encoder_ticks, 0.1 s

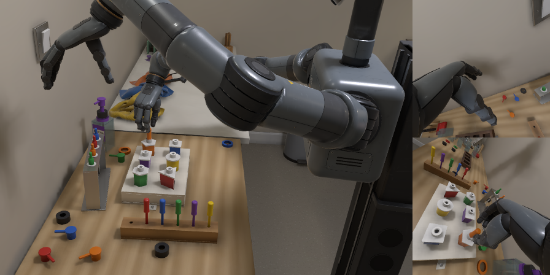R joints 40 56 -30 92 95 -73 -45, 607 -215 156, 1 5 -100, 28 96 5, 29, tips 17 24 124, 26 70 125, 6 70 125, -13 40 67. L joints 100 67 -66 78 -104 90 -129, 639 200 462, 0 0 -100, -94 -34 0, 96, tips 17 13 122, 29 -106 123, 6 -107 125, -18 -107 121. Torso joints 653. Base. Camera 278 961 764, 10 -88 -47, -99 -14 6
2506,2682,1707,3095,3125,1219,1541,29,17,24,124,26,70,125,6,70,125,-13,40,67,3187,2811,1298,2938,862,3076,581,96,17,13,122,29,-106,123,6,-107,125,-18,-107,121,653,0,0,2048

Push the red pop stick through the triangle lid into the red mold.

2529,2691,1702,3135,3127,1214,1594,29,17,24,124,26,70,125,6,70,125,-13,41,66,3185,2811,1298,2939,862,3075,581,96,17,13,122,29,-106,123,6,-107,125,-18,-107,121,653,0,0,2048
